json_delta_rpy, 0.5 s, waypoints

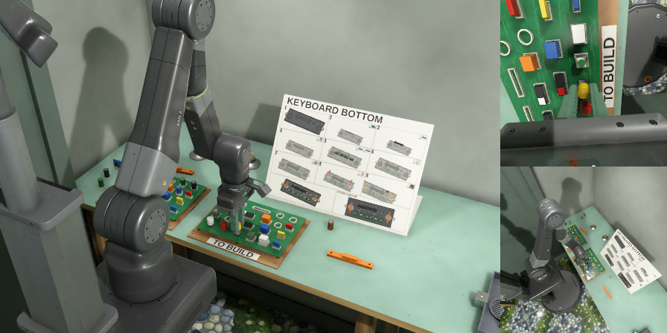R 369 -68 50, 0 0 -100, -100 1 0, 18. Base. Camera -631 -663 1039, 72 40 -57, 47 -88 -2

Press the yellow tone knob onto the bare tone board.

{"arm": {"position": {"x": -0.4, "y": 0.6, "z": -15.8}, "grip": 0.00}, "base": {"forward": 0.1, "left": 0.0, "turn_left": 0.0}}
